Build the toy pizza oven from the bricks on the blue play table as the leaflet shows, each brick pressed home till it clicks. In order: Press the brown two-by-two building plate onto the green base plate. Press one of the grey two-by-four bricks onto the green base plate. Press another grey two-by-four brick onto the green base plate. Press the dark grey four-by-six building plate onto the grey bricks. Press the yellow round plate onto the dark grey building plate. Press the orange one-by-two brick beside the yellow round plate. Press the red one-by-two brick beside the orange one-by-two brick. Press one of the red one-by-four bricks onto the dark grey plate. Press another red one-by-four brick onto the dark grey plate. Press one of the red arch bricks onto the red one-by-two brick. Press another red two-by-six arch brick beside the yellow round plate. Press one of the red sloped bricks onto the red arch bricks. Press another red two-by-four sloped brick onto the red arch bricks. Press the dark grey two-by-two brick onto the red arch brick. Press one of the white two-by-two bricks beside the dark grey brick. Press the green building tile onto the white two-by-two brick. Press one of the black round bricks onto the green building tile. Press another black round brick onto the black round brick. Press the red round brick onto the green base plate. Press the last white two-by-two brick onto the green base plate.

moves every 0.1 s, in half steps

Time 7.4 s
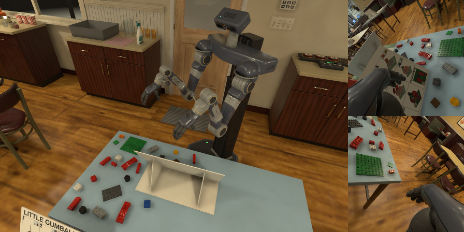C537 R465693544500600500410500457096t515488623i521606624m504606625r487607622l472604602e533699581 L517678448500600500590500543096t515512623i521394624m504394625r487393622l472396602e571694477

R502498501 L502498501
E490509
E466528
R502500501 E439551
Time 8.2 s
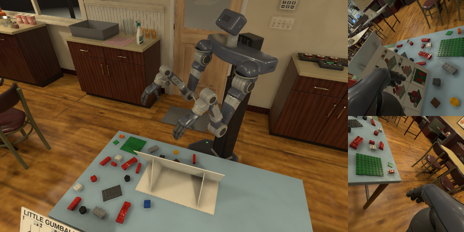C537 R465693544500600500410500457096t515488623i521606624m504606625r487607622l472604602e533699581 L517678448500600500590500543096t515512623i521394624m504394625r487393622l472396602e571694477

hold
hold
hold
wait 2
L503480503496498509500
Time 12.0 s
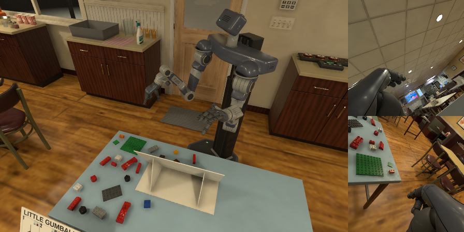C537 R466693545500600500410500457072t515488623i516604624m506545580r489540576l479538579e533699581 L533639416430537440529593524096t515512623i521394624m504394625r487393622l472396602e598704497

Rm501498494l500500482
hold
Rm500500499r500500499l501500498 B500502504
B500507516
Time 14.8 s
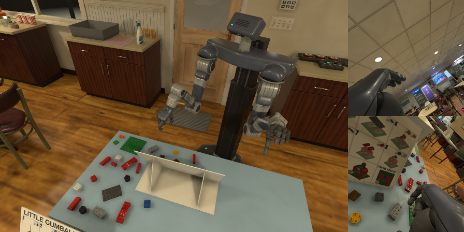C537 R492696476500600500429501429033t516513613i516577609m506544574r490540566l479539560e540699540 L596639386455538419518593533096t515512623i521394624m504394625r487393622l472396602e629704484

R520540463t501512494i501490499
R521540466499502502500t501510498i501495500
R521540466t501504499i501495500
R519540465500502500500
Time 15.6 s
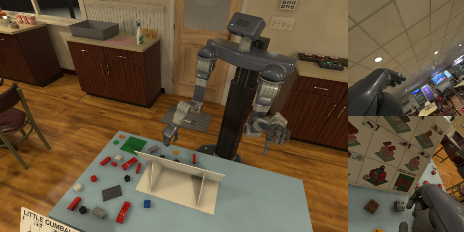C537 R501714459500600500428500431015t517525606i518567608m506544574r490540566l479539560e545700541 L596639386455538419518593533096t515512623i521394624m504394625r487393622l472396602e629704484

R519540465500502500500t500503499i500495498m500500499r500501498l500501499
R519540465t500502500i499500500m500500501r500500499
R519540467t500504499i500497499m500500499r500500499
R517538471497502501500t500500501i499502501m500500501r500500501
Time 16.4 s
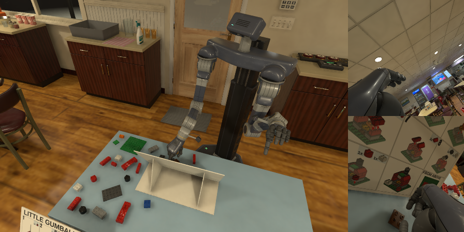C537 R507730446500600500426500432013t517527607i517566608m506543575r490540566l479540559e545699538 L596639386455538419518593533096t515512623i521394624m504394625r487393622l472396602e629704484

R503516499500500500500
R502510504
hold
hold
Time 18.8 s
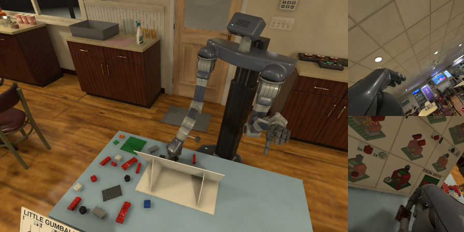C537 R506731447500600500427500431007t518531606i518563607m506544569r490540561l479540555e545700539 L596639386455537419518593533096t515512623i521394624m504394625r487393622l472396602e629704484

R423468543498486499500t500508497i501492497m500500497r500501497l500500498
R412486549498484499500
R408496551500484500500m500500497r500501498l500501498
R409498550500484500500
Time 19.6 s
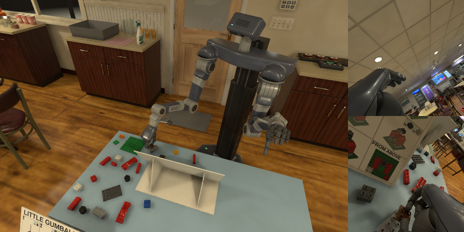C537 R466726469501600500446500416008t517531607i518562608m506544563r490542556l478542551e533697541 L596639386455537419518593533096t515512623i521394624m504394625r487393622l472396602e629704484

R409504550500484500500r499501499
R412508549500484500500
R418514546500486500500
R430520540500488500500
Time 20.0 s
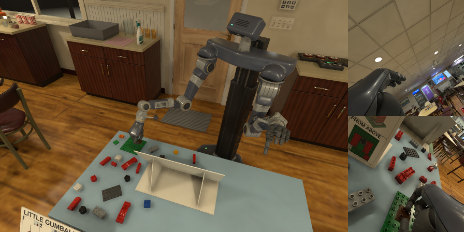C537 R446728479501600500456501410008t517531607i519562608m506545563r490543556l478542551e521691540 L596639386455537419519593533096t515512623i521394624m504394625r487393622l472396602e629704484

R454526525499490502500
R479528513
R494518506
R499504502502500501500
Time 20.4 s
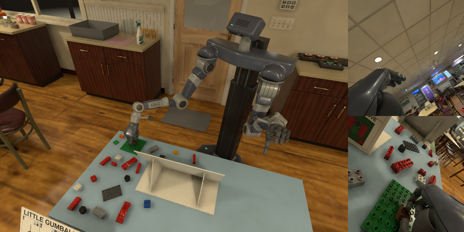C537 R440733483501600500460500408008t517531607i519562608m506545563r490543556l478542551e516688540 L596639386455537419519593533096t515512623i521394624m504394625r487393622l472396602e629704484

hold
hold
hold
hold
R502500504499500504500
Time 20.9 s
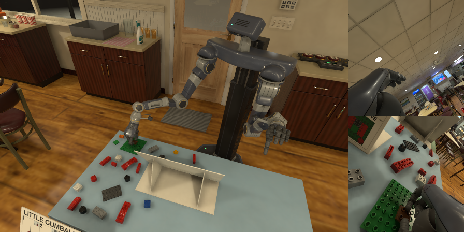C537 R439733483501600500461501408008t517531607i519562608m506545563r490543556l478542551e516688540 L596639386455537419519593533096t515512623i521394624m504394625r487393622l472396602e629704484

R502500504500500507500
R502502504
R501504503
R501506503
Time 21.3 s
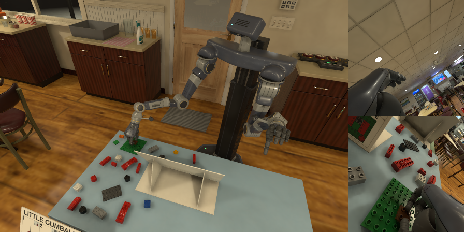C537 R439734483498600500461499408008t517531607i519562608m506545563r490543556l478542551e517689541 L596639386455537419518593533096t515512623i521394624m504394625r487393622l472396602e629704484

R502504501
hold
hold
R502504501
R502508501
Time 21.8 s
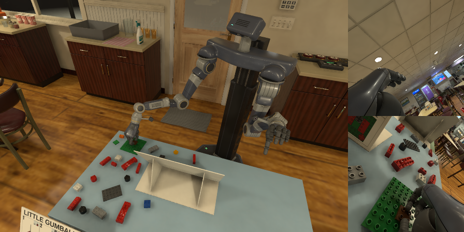C537 R439735483498600500460499408008t517531607i519562608m506545563r490543556l478542551e517689541 L596639386455537419518593533096t515512623i521394624m504394625r487393622l472396602e629703484

R502512501
R502516501
R502518501
R502520501
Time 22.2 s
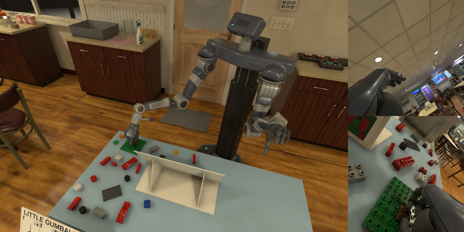C537 R439736483497600500460499408008t517531606i519563607m506545563r490543556l478542551e517689541 L596639386455537419518593533096t515512623i521394624m504394625r487393622l472396602e629703484

R502520501
R503524502
hold
hold
R503512502t500504499i500496499
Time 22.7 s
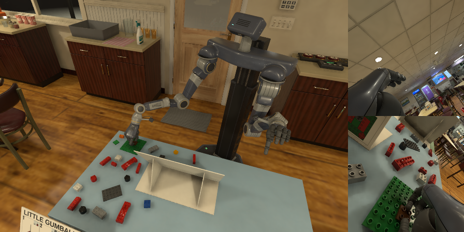C537 R439736483497600500460498408008t517531606i519563607m506545563r490543556l478542551e517689541 L597639386455537419518593533096t515512623i521394624m504394625r487393622l472396602e629703484

R503502502t500500501i500499500
R503498502t500498500i500501500
R502496501i500502500
Rt500498500
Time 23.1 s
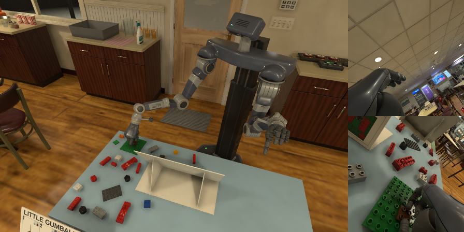C537 R439736483498600501461500408010t517529606i519563607m506545563r490543556l478542551e517690541 L596639386455538419519593533096t515512623i521394624m504394625r487393622l472396602e629704484

R502490501t500499500m500500501r500500501
R502470501t500499500m500499505r500497503l500498504
R502452501t500499500i499502500m500500506r500498506l500499503
R502444501i499502501m500500506r500499504l501498506
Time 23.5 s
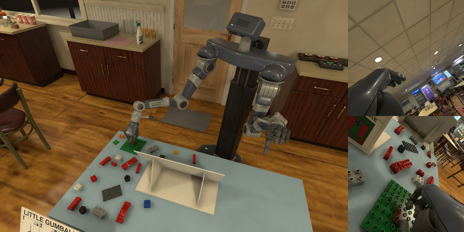C537 R439731483498600500461499408011t517528606i518565607m506544566r490541558l478540553e517689541 L596639386455537419518593533096t515512623i521394624m504394625r487393622l472396602e629704484

R502450501m500500506r500500503
R502468501m500499505r500500502l501499504
Rr500500502
Rm500500502r500500502l500500502
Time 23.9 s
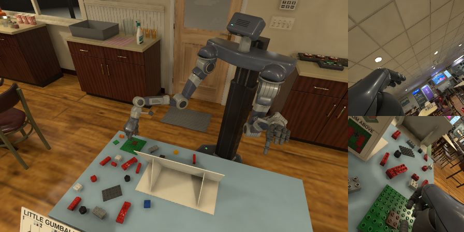C537 R440723483497600500461499408012t517528606i518567608m506543573r490540563l479539558e516688540 L596639386455537419518593533096t515512623i521394624m504394625r487393622l472396602e629704484

Rr500500502
Rr500500502
Rr500500502 B505497505
B514493512
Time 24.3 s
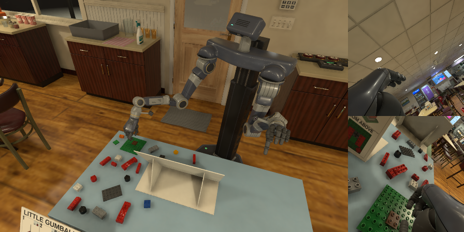C537 R440723483498600500461499408012t517528606i518567608m506544574r490540565l478539560e515688540 L596639386455537419518593533096t515512623i521394624m504394625r487393622l472396602e629704484

B524488521
B533483529
B541479536
B547476541
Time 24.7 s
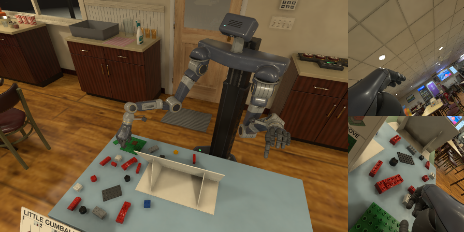C537 R430723463498600500469499405012t517528606i518567608m506544574r490540566l478539560e501688526 L595639380462537415515593534096t515512623i521394624m504394625r487393622l472396602e619704480

B552474545
B556473549
B558472551
B558472550
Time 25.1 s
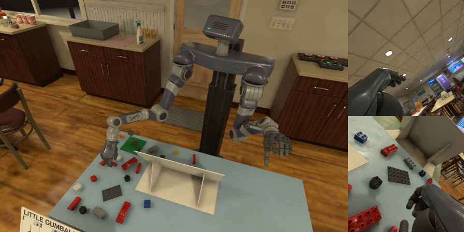C537 R417723428498600500483499401012t517528606i518567608m506544574r490540566l478539560e478688501 L592639370475537411510593536096t515512623i521394624m504394625r487393622l472396602e602703473

R501498501 B556473549
B552475546
B547477541
B540480535
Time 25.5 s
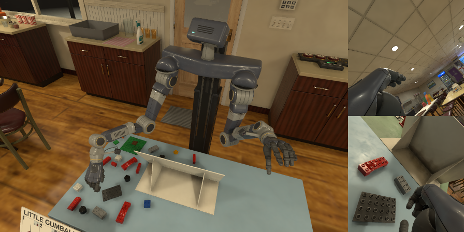C537 R411723396498600500496500400012t517528606i517567608m506544574r490540566l478539560e461688474 L592639361487538408506593537096t515512623i521394624m504394625r487393622l472396602e587704463

B532484529
B523488521
B514493512
hold
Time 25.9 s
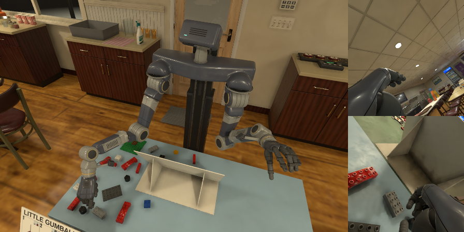C537 R409724375498600500504500400012t517528606i517567608m506544574r490540566l478539560e454688460 L592639355494538408503593537096t515512623i521394624m504394625r487393622l472396602e580704458

hold
hold
hold
hold
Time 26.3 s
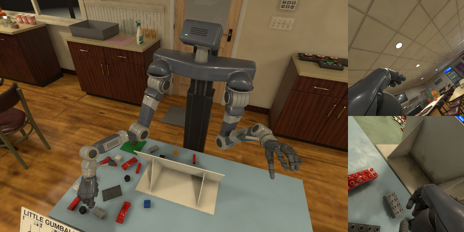C537 R410723376498600499504499400012t517528606i518567608m506544574r490540566l478539560e454688460 L593639356494537407502593537096t515512623i521394624m504394625r487393622l472396602e580704458

hold
hold
hold
hold
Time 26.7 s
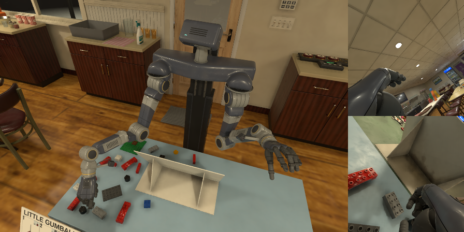C537 R409723376498600499504499400012t517528606i518567608m506544574r490540566l478539560e454688460 L593639356494537407503593537096t515512623i521394624m504394625r487393622l472396602e580704458

hold
R505486492500508500500
R511478484500518500500
R518494475500534500500
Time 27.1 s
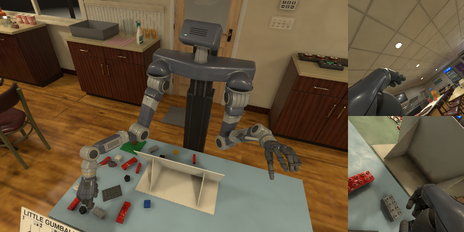C537 R410721374498600500498500400012t517528606i518567608m506544574r490540566l478539560e455688459 L593639356494537407503593537096t515512623i521394624m504394625r487393622l472396602e580704458

R521518469501548497500
R520530472499554498500
R516534476499550498500
R509534488499538498500
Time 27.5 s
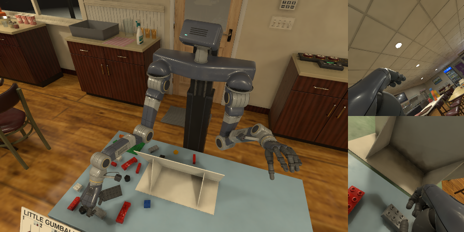C537 R415727367500600500461500408012t517528606i517567608m506544574r490540566l478539560e461690458 L593639356494538407503593537096t515512623i521394624m504394625r487393622l472396602e580704458

R504526495500526500500
R503516501500514500500
hold
hold
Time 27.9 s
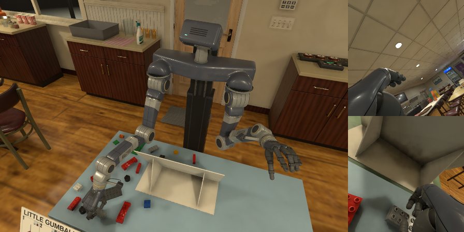C537 R415731367500600500450500414012t517528606i517567608m506544574r490540566l478539560e463691458 L593639356494537407503593537096t515512623i521394624m504394625r487393622l472396602e580704458

hold
R497504506
R496510509
R497514506
R499514503
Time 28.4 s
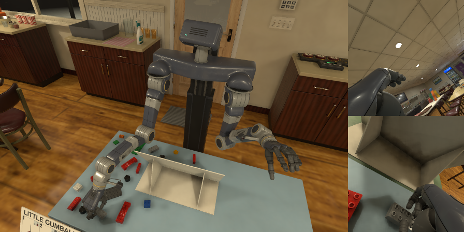C537 R415732368500600500450500413012t517528606i517567608m506544574r490540566l478539560e463691459 L593639356494537407503593537096t515512623i521394624m504394625r487393622l472396602e580704458

R499508503
hold
hold
Rt500504500i500496500
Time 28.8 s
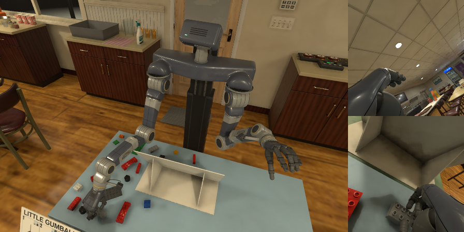C537 R414734368500600500450500413012t517528606i517567608m506544574r490540566l478539560e463691459 L593639356494537407503593537096t515512623i521394624m504394625r487393622l472396602e580704458

Rt500505500i500495500
Ri500495500
Rt500502499i500497498
Rt501505497i501495497m500500497r500500497l501500498
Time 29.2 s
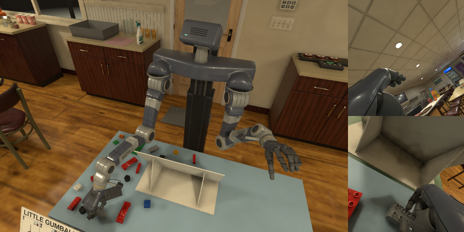C537 R414734368500600500450500413009t517530607i518564608m506544574r490540566l478539560e463691459 L593639356494537407503593537096t515512623i521394624m504394625r487393622l472396602e580703458

Rt501508496i501493496
Rt501507497i501494497m500500497r500500497l501500497
Rm500500497r500500497l501500497
Ri501493497m500500497
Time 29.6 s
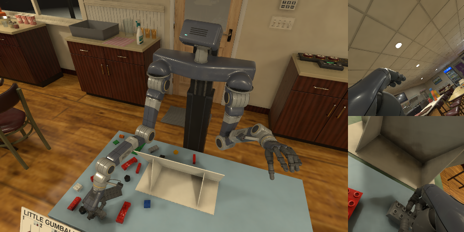C537 R414734368500600500450500413007t518531606i518563607m506544570r490540562l479539556e463691459 L593639356494537407503593537096t515512623i521394624m504394625r487393622l472396602e580704458

Rm500500497r500500497l501500498
Rt500505498i501495498m500500497r500500497l500500498
R501496502t500503499i500497499m500500497l500500498
R501478502m500500497r500501498l500501498
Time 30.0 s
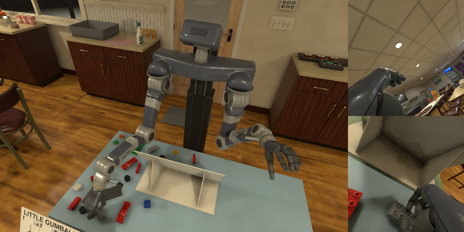C537 R414734368500600500450500413007t517531606i518563607m507544567r490540559l479539554e463691459 L593639356494537407503593537096t515512623i521394624m504394625r487393622l472396602e580704458

R501458502m500501498
R500448500r500502499
R501454502
R501472502i501496499l500501500
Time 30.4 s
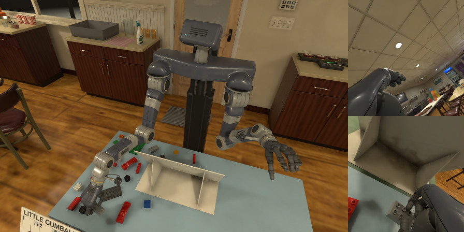C537 R414724368500600500450500413008t517531606i518563607m506545565r490542558l479540553e463690457 L593639356494537407503593537096t515512623i521394624m504394625r487393622l472396602e580704458

hold
Rt500504499l500501499
Ri501495498r500501499
Rt500503499i500496498
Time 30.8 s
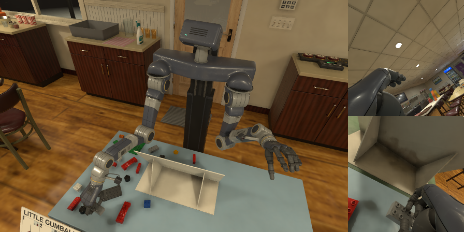C537 R414723368500600500450500413008t517531607i518563608m506545565r490542557l478541552e462690457 L593639356494537407503593537096t515512623i521394624m504394625r487393622l472396602e580704458

B497496503
Rr499500500l500500501 B491489509
B485480516
B480472522
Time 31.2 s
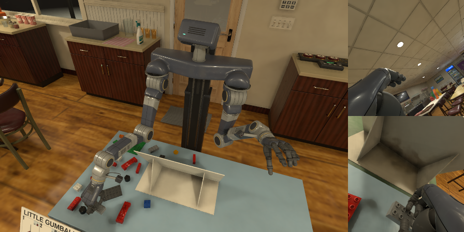C537 R415723369500600500453500412008t517531607i518562608m506545565r490543557l478541552e460690460 L594639363497538407501593538096t515512623i521394624m504394625r487393622l472396602e578704464

Rt501504498 B474465527
Ri501496498l501500500 B470459531
Rl501500499 B467454535
Rt500505498i501495498m500500499r500500499 B465450539
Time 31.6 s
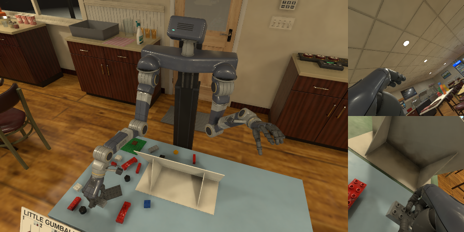C537 R414723377500600500462500407008t518531607i518562608m506545564r489542557l478541552e451690470 L593639389507538408497593537096t515512623i521394624m504394625r487393622l472396602e568704485

Rl500500499 B462447541
B461446542
Rm500500499r500501499 B462446542
B463447541
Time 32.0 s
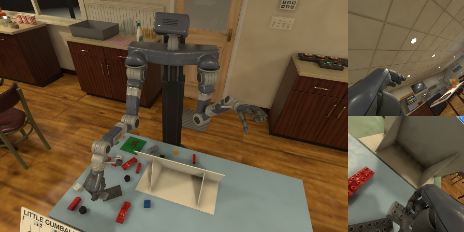C537 R413723385500600500474500403008t517531607i518562608m507545563r490543556l478541551e438690483 L589639421519537409493593537096t515512623i521394624m504394625r487393622l472396602e552704512

Rt500506498 B464450539
B466454536
Rt500506497i501494497 B470458533
B474464528
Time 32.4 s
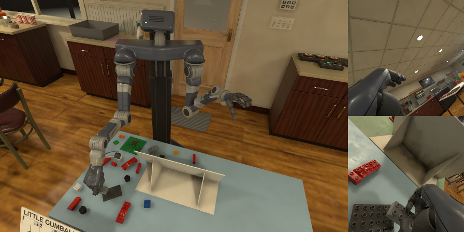C537 R411723392500600500485500401008t517531607i518562608m507545563r490543556l478541551e425690492 L582639446528537412489593536096t515512623i521394624m504394625r487393622l472396602e535704534

B479472522
B484479516
Rt500507497i501493497 B490487511
hold
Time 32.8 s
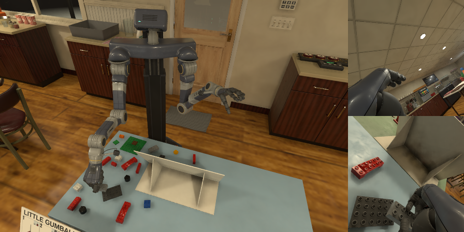C537 R410723395500600500490500401008t517531607i518562608m507545563r490543556l478541551e418690496 L578639456532537413487593535096t515512623i521394624m504394625r487393622l472396602e526704544

hold
hold
hold
hold
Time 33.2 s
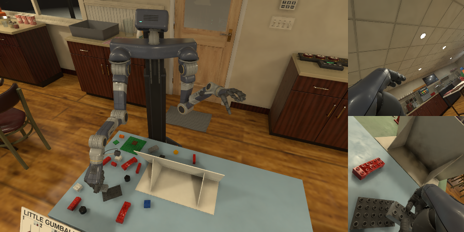C537 R411723394500600500489500401008t517531607i518562608m507545563r490543556l478541551e418690496 L579639456532538413487593535096t515512623i521394624m504394625r487393622l472396602e526704544

Rt501504498i501495498
Ri501496498m500500501
Rr500499501l501500501
Rm500500502
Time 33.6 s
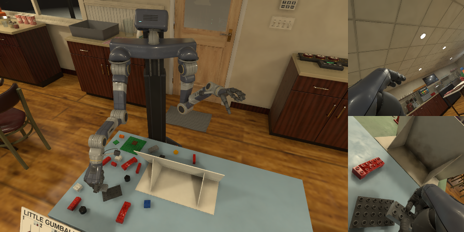C537 R411723395500600500489500401008t517531607i518562608m507545564r490543557l478541552e418690496 L579639456532538413487593535096t515512623i521394624m504394625r487393622l472396602e526704544

hold
R500496504
R506482515500494500500
R514472533500488500500
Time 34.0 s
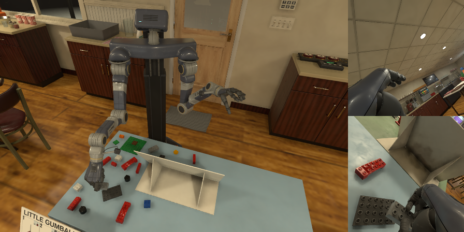C537 R412721397500600500492500400008t517531607i518562608m507545565r490542557l479541552e418690497 L579639456532537413487593535096t515512623i521394624m504394625r487393622l472396602e526704544

R525478561500476500500
R537492588500462500500i501495498
R542500600500454500500t500506497i501494497m500500499
R544506602502452500500r500501499l500500499
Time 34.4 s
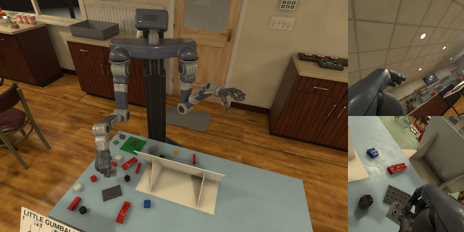C537 R420719415499600500521500402008t517531607i518562608m507545565r490542557l478541552e418697509 L579639456532537413487593535096t515512623i521394624m504394625r487393622l472396602e526704544

R544508602502452500500t501507497i501493496m500500498
R544508604502452498500t501508497i501492496
R544508604502454498500t501509496
R544508604502454500500
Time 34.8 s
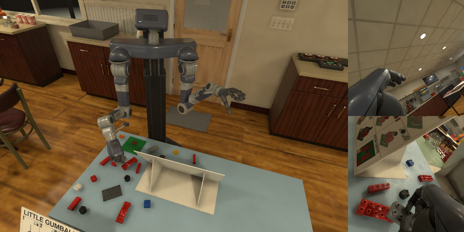C537 R429721435500600500550500413008t517531607i518562608m507545563r490543556l478541551e419702525 L579639456532537413487593535096t515512623i521394624m504394625r487393622l472396602e526704544

R544510604502452500500
R544510602502452500500
R544508602502452500500
R544510602502452498500
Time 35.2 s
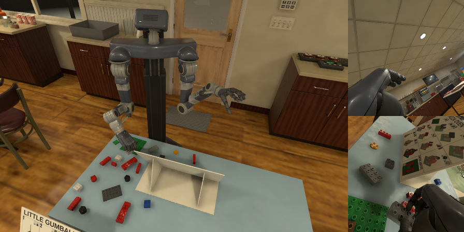C537 R439723457499600500577500437008t517531607i518562608m507545563r490543556l478541551e421704540 L579639456532537413487593535096t515512623i521394624m504394625r487393622l472396602e526704544

R541512596502454498500
R538516586502460500500
R527522561502472500500
R514524537500482500500
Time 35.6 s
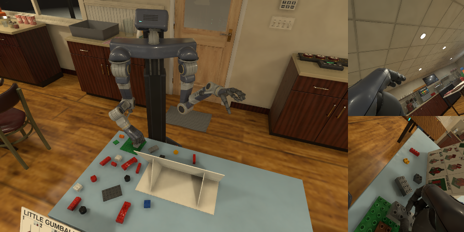C537 R447727476500600500593500463008t517531607i518562608m507545563r490543556l478541551e422702552 L579639456532537413487593535096t515512623i521394624m504394625r487393622l472396602e526704544

R506516515
R501506506
R498500502502500500500
R498500500
